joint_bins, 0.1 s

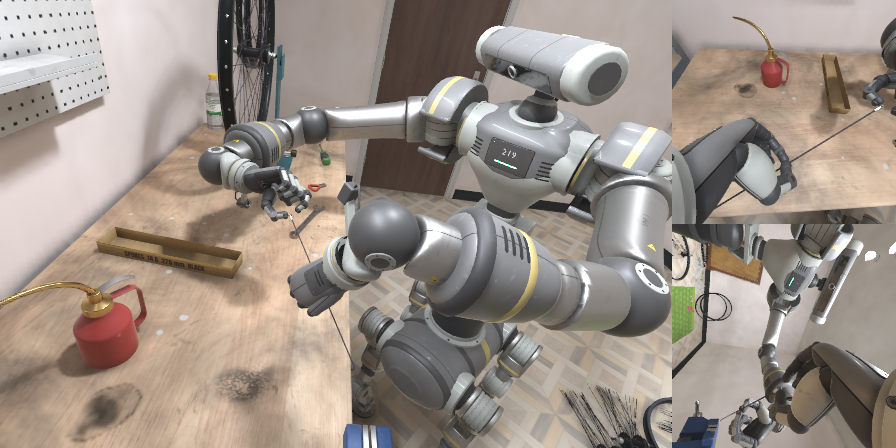R joints 82 54 -71 75 -10 84 30, 601 -177 1089, 31 91 -29, -79 41 46, 5, tips 14 27 90, 15 52 92, 5 37 62, -9 34 55, -18 33 50. L joints 95 16 -70 67 94 -79 39, 645 -54 1045, -59 -32 -74, -79 42 45, 0, tips 15 -33 90, 16 -43 91, 6 -37 57, -8 -34 51, -18 -34 47. Torso joints 223. Camera 938 215 1413, -64 -55 -54, -71 69 13

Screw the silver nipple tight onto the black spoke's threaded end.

134 127 130 131 105 134 104 15 128 128 128 128 128 128 128 128 128 128 128 128 128 128 128 128 128 128 128 128 128 128 0 128 128 128 128 128 128 128 128 128 128 128 128 128 128 128 128
